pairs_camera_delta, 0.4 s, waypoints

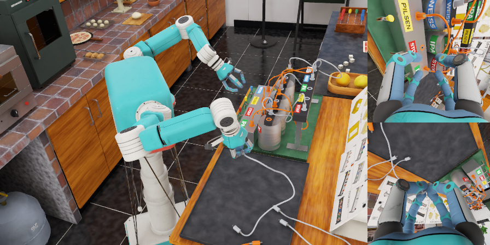R 192 92 1245, 35 56 75, 35 -82 45, 5, tips 0 -13 120, 4 0 115, 0 6 116, -16 0 122. L 261 -173 1732, 73 67 12, 68 -73 -6, 36, tips 0 25 123, 25 0 123, 0 -25 123, -25 0 123. Base. Camera 1138, -11 -80 -59

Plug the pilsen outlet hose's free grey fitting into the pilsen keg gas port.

R: position x=+20 y=-12 z=+11 rotation rx=-0.2 ry=-0.1 rz=-0.3 grip=-5 thumb thumb_x=+0 thumb_y=+17 thumb_z=-12 index index_x=-19 index_y=+0 index_z=-15 middle middle_x=+0 middle_y=-20 middle_z=-16 ring ring_x=+35 ring_y=+2 ring_z=-31 | L: position x=+1 y=+3 z=-4 rotation rx=+0.0 ry=+0.2 rz=+0.1 grip=+1 thumb thumb_x=+0 thumb_y=+0 thumb_z=+0 index index_x=+0 index_y=+0 index_z=+0 middle middle_x=+0 middle_y=+0 middle_z=+0 ring ring_x=-1 ring_y=+0 ring_z=+0 | base forward=+0 left=+2 turn_left=-2.7
